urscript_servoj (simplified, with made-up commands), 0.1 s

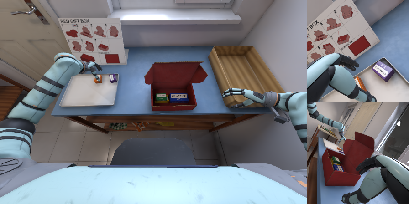R joints -12 57 18 104 147 -81 -36, 350 -362 905, 6 54 -84, 58 67 47, 59, tips 13 3 104, 18 75 105, 4 76 105. L joints 30 54 -18 99 65 -78 62, 556 327 860, 2 -16 -99, -99 -14 0, 73, tips 13 4 105, 18 -82 105, 3 -82 106. Torso joints 237. Base. Head 0 56. Camera 129 0 1341, 44 0 -90, 0 -100 0
right: servoj([-0.2068, 1.0032, 0.3128, 1.8188, 2.5707, -1.4221, -0.6249])
right: rq_move(67)
right: set_thumb([0.013, 0.003, 0.104])
right: set_index([0.018, 0.075, 0.105])
right: set_middle([0.004, 0.076, 0.105])
left: servoj([0.5287, 0.9360, -0.3205, 1.7264, 1.1294, -1.3584, 1.0867])
left: rq_move(24)
left: set_thumb([0.013, 0.004, 0.105])
left: set_index([0.018, -0.082, 0.105])
left: set_middle([0.003, -0.082, 0.106])
set_torso([0.237])
set_base([0.000, 0.000, 0.0000])
set_head([0.0010, 0.9768])

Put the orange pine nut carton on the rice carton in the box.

right: rq_move(68)
right: set_thumb([0.013, 0.004, 0.104])
right: set_index([0.018, 0.075, 0.106])
right: set_middle([0.004, 0.075, 0.105])
left: servoj([0.5627, 0.9290, -0.3097, 1.5470, 1.1561, -1.2485, 0.9222])
set_base([0.000, 0.000, 0.0001])
